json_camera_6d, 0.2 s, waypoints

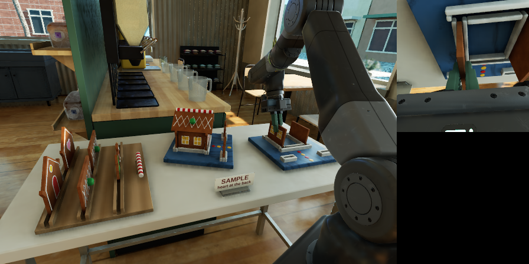R 323 -11 887, 9 100 0, 95 -8 29, 7. Base. Camera 429, 4 -91 -41
{"arm": {"position": [0.323, -0.011, 0.887], "rotation": [-0.290, 0.030, 0.957, 0.953, -0.084, 0.291], "gripper": 0.007}, "base": [0.000, 0.000, 0.000]}

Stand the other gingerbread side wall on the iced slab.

{"arm": {"position": [0.323, -0.003, 0.891], "rotation": [-0.291, 0.026, 0.956, 0.951, -0.097, 0.292], "gripper": 0.007}, "base": [0.000, 0.001, 0.000]}
